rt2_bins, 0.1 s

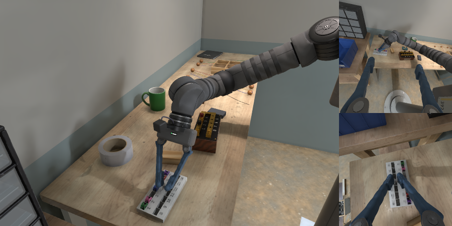R 661 -236 56, 45 28 -85, 56 -83 2, 10. L 355 2 412, 39 -74 -55, -87 -49 5, 124. Camera 863 156 527, -43 -76 -49, -87 50 -2

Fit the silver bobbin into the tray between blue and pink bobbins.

0 134 125 126 122 124 128 255 128 128 128 128 128 128 0
